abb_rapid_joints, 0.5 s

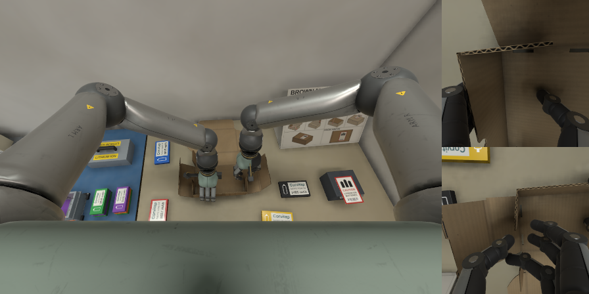R joints 81 21 -118 100 -66 -9 75, 406 -112 101, -10 -7 -99, -7 100 -6, 19, tips 0 -10 145, 23 31 147, 0 26 147, -23 -9 132. L joints 75 9 -126 90 -55 -5 -11, 356 52 28, -19 2 -98, 98 -4 -19, 67, tips 0 42 145, 23 -40 147, 0 -43 147, -23 -43 147. Torso joints 903. Base. Head 0 60. Camera 118 0 813, 50 0 -87, 0 -100 0
T_ROB_R: MoveAbsJ [80.6,20.6,-117.7,99.9,-65.8,-9.2,75.2], vmax, fine, tool0;
T_ROB_R: g_MoveTo 19.0;
T_ROB_R: Set_thumb [0.0,-10.3,145.2];
T_ROB_R: Set_index [23.0,31.1,146.6];
T_ROB_R: Set_middle [0.0,26.4,146.9];
T_ROB_R: Set_ring [-23.0,-9.0,131.8];
T_ROB_L: MoveAbsJ [74.6,9.4,-125.7,90.4,-54.6,-5.0,-11.5], vmax, fine, tool0;
T_ROB_L: g_MoveTo 66.8;
T_ROB_L: Set_thumb [0.0,41.9,144.8];
T_ROB_L: Set_index [23.0,-40.2,147.2];
T_ROB_L: Set_middle [0.0,-42.6,146.6];
T_ROB_L: Set_ring [-23.0,-43.3,146.5];
Set_torso [903.0];
Set_base [0.0,0.0,0.0];
Set_head [0.1,59.9];

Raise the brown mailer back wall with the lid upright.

T_ROB_R: MoveAbsJ [80.9,20.8,-116.9,91.2,-62.2,-8.7,66.7], vmax, fine, tool0;
T_ROB_R: g_MoveTo 19.2;
T_ROB_R: Set_thumb [0.0,-10.2,145.2];
T_ROB_R: Set_index [23.0,30.9,145.9];
T_ROB_R: Set_middle [0.0,26.6,146.7];
T_ROB_R: Set_ring [-23.0,-8.7,132.1];
T_ROB_L: MoveAbsJ [73.8,8.9,-126.0,87.6,-54.4,-2.9,-13.1], vmax, fine, tool0;
T_ROB_L: g_MoveTo 83.9;
T_ROB_L: Set_thumb [0.0,58.3,144.9];
T_ROB_L: Set_index [23.0,-39.0,147.1];
T_ROB_L: Set_middle [0.0,-42.8,146.6];
T_ROB_L: Set_ring [-23.0,-43.5,146.5];
Set_torso [902.2];
Set_base [0.1,0.0,0.0];
